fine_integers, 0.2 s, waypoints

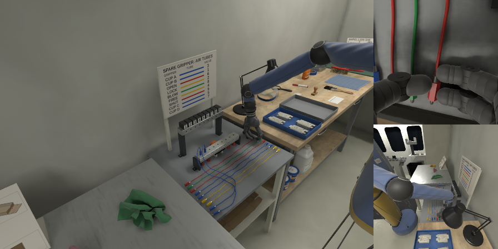R 770 -439 6, -23 1 -97, 97 -9 -23, 5, tips 0 -16 158, 15 10 159, -15 12 159. Base. Camera 176 684 941, 63 -55 -54, -69 -72 -7
77016,-43933,558,-21912,-19957,2472,472,0,-1616,15802,1517,979,15898,-1517,1234,15949,0,0,0

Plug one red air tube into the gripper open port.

76916,-43938,422,-21867,-19905,2541,0,0,-1200,15670,1517,811,15836,-1517,892,15861,-1,1,3
